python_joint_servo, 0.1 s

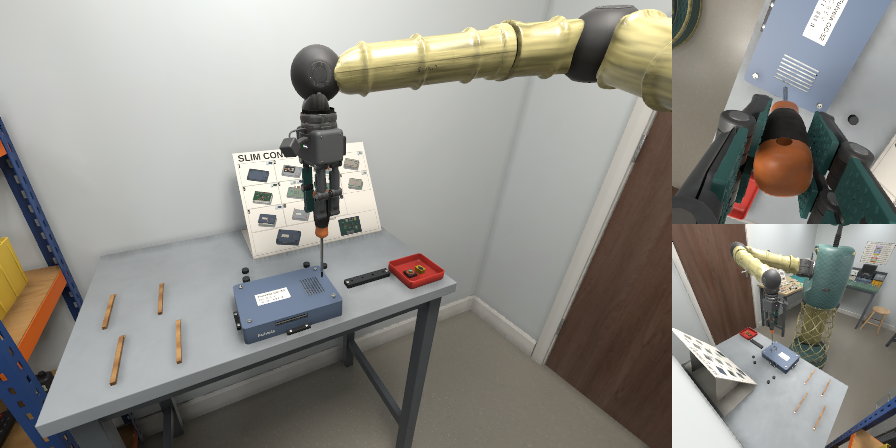R joints 112 57 68 108 101 84 -24, 706 -308 237, -2 -1 -100, 95 -30 -1, 30. Torso joints 665. Base. Camera 329 110 472, 57 -70 -44, -77 -63 1
arm.servo_j([1.959, 0.990, 1.185, 1.887, 1.758, 1.473, -0.418])
arm.gripper.move(0.030)
torso.move(0.665)
base.move(0.000, 0.000, 0.000)

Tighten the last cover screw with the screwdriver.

arm.servo_j([1.940, 1.002, 1.214, 1.923, 1.737, 1.484, -0.865])
arm.gripper.move(0.022)
torso.move(0.666)
